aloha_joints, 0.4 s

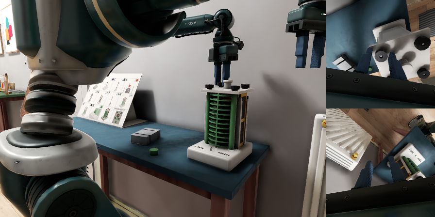R joints 106 71 -92 100 -83 102 -32, 430 -386 303, 0 0 -100, -88 48 0, 35. L joints 94 -11 -89 60 -86 92 45, 470 -124 245, 0 -1 -100, -43 -90 1, 36. Torso joints 392. Base. Camera -184 -521 285, 67 72 -18, 73 -68 0
[1.649, -0.184, -1.561, 1.039, -1.498, 1.600, 0.780, 0.33, 1.845, 1.237, -1.610, 1.749, -1.441, 1.772, -0.551, 0.32, 0.392, 0.000, 0.000, 0.000]

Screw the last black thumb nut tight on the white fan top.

[1.661, -0.188, -1.581, 1.032, -1.475, 1.591, 1.736, 0.33, 1.845, 1.238, -1.610, 1.748, -1.441, 1.772, -0.552, 0.32, 0.392, 0.000, 0.000, 0.000]
